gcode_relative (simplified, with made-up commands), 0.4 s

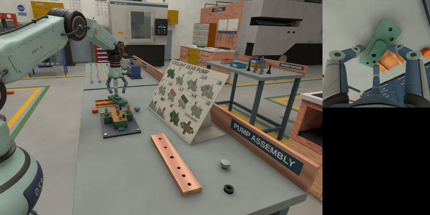R 376 542 65, 0 0 -100, -95 -32 0, 65, tips 0 -40 147, 35 20 147, -35 20 147. Base. Camera 263 -536 409, 32 87 -38, 94 -33 2

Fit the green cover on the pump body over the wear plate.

G91 G1 X1.9 Y0.1 Z-4.2 A0.0 B0.0 C0.0 S65.2
